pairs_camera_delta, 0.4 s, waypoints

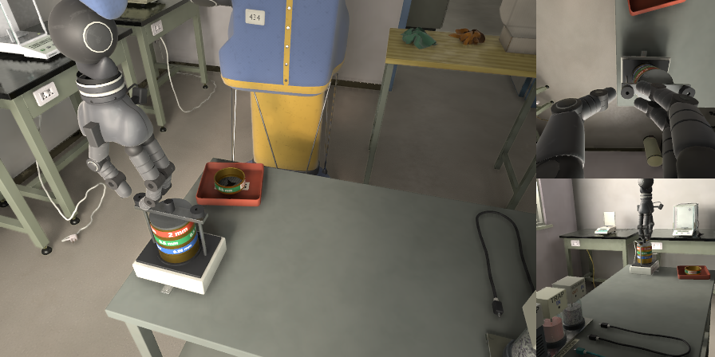R -224 21 616, 2 77 63, 94 20 -27, 31, tips 0 -27 177, 15 26 178, -15 26 178. Base. Camera 580, -1 -77 -63

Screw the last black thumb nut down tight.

position x=+1 y=+1 z=-2 rotation rx=-1.0 ry=-36.9 rz=-30.5 grip=-1 thumb thumb_x=+0 thumb_y=+0 thumb_z=+0 index index_x=+0 index_y=+0 index_z=+0 middle middle_x=+0 middle_y=+1 middle_z=+0 | base forward=+0 left=+0 turn_left=+0.0
